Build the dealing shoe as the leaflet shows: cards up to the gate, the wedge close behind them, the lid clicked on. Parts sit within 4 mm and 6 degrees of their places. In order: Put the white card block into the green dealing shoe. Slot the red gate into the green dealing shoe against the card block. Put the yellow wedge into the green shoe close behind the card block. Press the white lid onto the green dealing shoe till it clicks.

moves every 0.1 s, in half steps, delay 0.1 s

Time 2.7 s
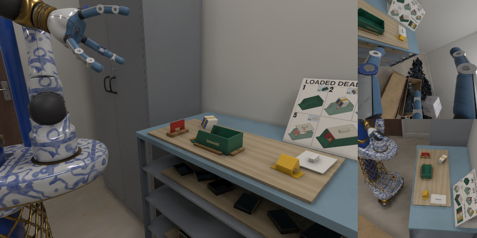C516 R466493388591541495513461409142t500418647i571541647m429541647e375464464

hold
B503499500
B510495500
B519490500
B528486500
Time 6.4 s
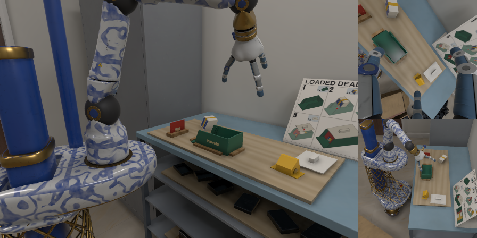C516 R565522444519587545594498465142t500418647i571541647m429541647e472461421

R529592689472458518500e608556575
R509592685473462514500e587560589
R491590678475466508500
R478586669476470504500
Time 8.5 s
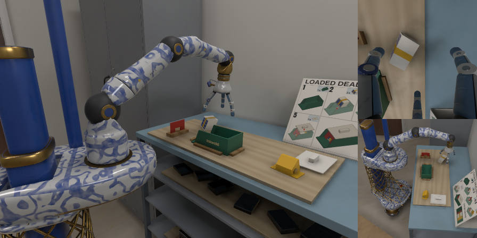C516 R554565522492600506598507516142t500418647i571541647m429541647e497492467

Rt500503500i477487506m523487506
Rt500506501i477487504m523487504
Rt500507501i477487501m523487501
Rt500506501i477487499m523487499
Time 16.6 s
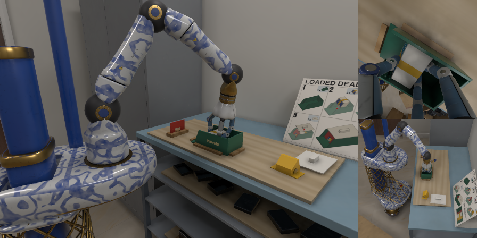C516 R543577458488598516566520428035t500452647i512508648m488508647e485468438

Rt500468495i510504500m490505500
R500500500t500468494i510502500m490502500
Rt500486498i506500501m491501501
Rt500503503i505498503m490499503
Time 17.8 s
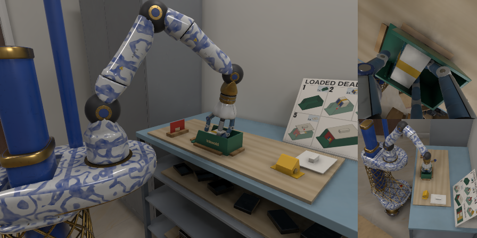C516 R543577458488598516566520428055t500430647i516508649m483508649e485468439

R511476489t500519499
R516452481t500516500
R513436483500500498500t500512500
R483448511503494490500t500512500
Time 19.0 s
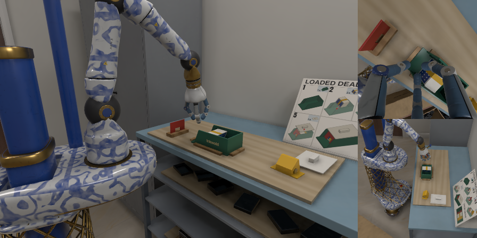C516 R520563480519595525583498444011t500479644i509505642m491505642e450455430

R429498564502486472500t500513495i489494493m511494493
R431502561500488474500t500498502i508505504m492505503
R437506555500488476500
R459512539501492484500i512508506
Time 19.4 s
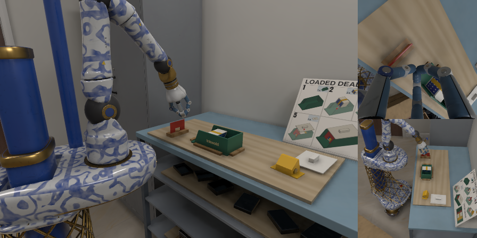C516 R504563494536589527586480453010t500484644i510506643m490505643e443455428

R480518520503496492500
R493514507
hold
R500500498500500500500
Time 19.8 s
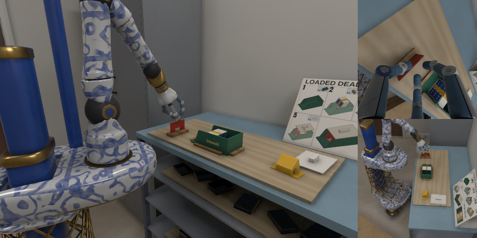C516 R500565498540587530586475455027t500478647i519511647m481511646e444455430

hold
hold
hold
hold
R502512500
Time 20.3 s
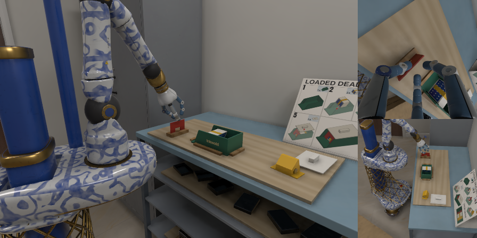C516 R500566498540587530586475455028t500478647i519511647m481511646e444455430

R502522502
R500526502502498500500
R498524500
R498516500
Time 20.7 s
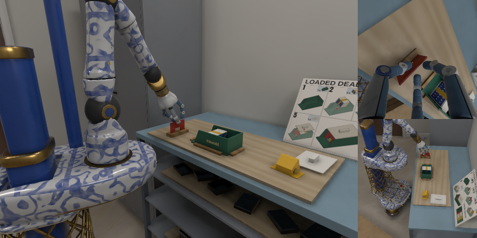C516 R500571498540586531586476456028t500478647i519511647m481511646e448455433

hold
hold
hold
Rt500507500m505497501
Rt500506502
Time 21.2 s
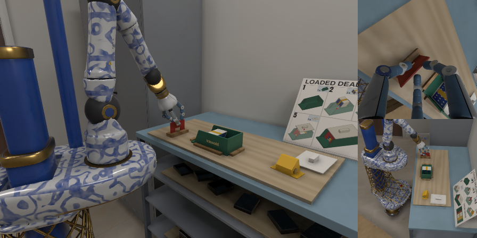C516 R500571499540586531586476456028t500478647i519511647m481511646e449456434

Rt500506501m506497500
Rt500509499m507496498
Rt500510498m508496498
Rm508496497
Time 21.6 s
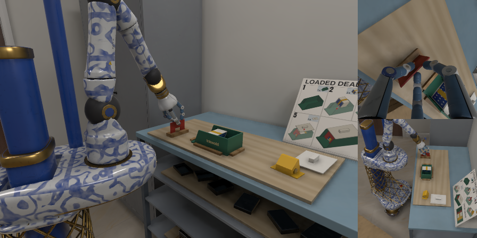C516 R500571499540586531586476456015t500489647i519511647m488507646e449456434

Rt500504499m508496497
Rt500505497m508494496
Rt500507496
Rt500508495
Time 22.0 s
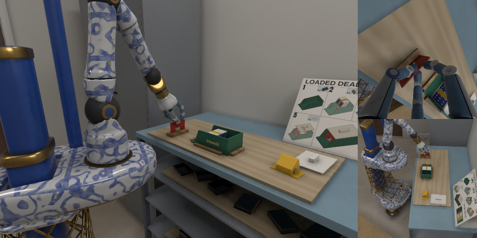C516 R500571499540586531586476456011t500492647i520512647m492506646e449456434

Rt500509494m506494496
hold
Rt500509495
R500494500
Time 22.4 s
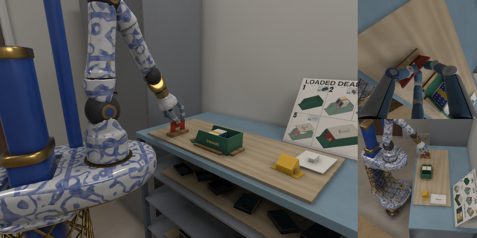C516 R500571499540586531586476456010t500493645i520512647m492506646e448456434

R500486500
R500476500t500501501
R500468500
R500466500t500502500
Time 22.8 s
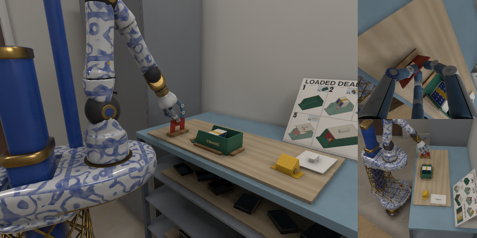C516 R500568498540586531586476456011t500492647i519512647m492506646e445455430

R502464498502500502500t500505498
R509448493504500504500t500507497
R519432484505500506500t500508495
R537442467511500509500
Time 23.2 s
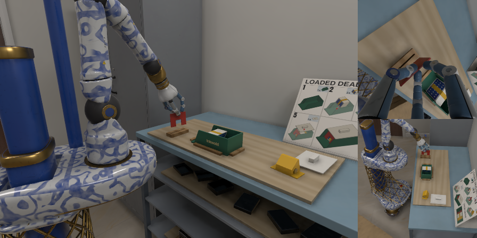C516 R502557497539586532587478455010t500492647i519511647m493506646e438455423

R556464450515500513500
R569484439515500513500
R571494438513500513500
R571500436513500513500
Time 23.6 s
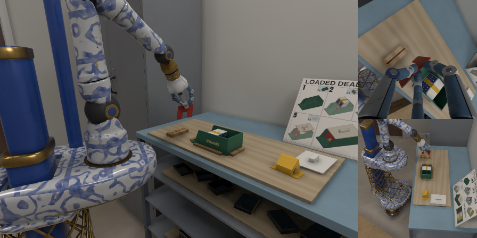C516 R514550486530586541588491453010t500493646i519511647m493506646e440455418

R574502434513500513500
R574500434513500513500
R574500434513500513500
R569504437513500513500
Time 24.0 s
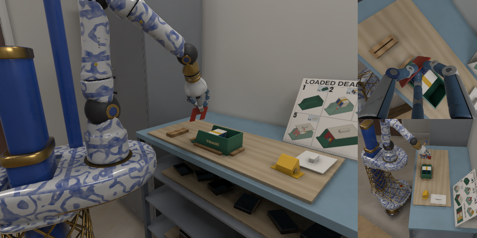C516 R529550472521584550588506453010t500493646i519511647m493506646e451455426

R563508445511500511500
R543514463507500509500
R520520482504500504500
R504514494
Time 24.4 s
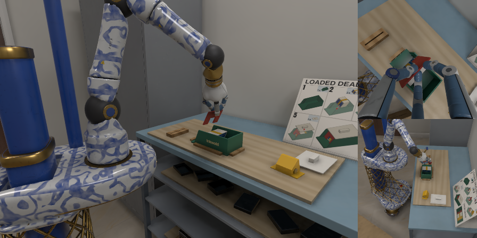C516 R541553462514581557588517455010t500493646i519511647m493506646e464459435

hold
R498500500500502500500
hold
R500500500
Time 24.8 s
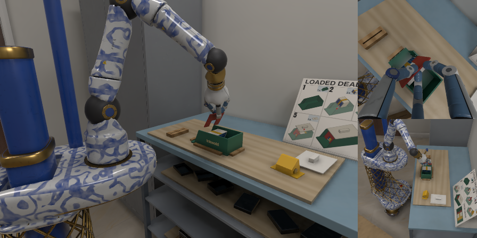C516 R541554462514581557587517454010t500493646i519511647m493506646e464459435

hold
hold
R498504500498496494500
R494510502495492490500
R494512503497494492500
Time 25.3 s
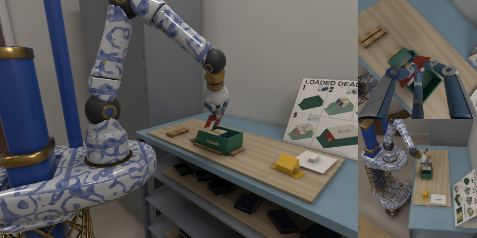C516 R540555462516582556589513456010t500493646i519511647m493506646e463458435

R498510502
R500508502
R502504504
R500504502502502496500
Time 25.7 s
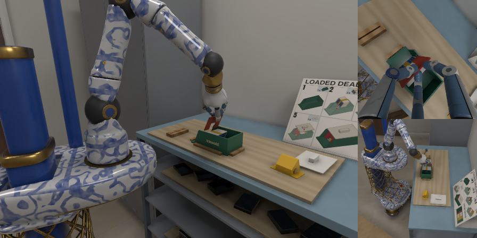C516 R540557463516582556590511457010t500493646i519511647m493506646e464459435

R496506500504502494500
R492506497504502494500
R494506498504502496500
R498504498502502498500
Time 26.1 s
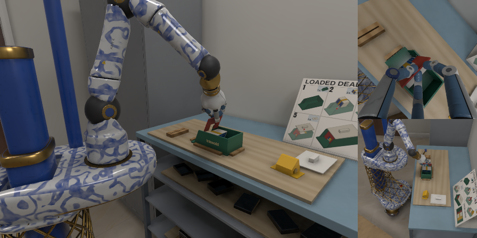C516 R539558463521579558589509456010t500493646i519511647m493506646e463458434

R500504498
R498506500
R498510502
hold
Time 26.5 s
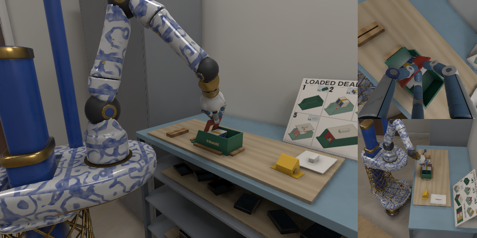C516 R539560463521579558589509456010t500493646i519511647m493506646e464458435

hold
hold
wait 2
R494512503498500498500
R489524507498500496500
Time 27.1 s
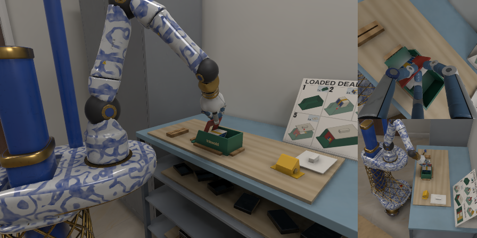C516 R539560463521579558589509455010t500493646i519511647m492506646e464458435

R489532511498500496500
R489536511t500501500
R491530509t500502499
R494522505t500503499
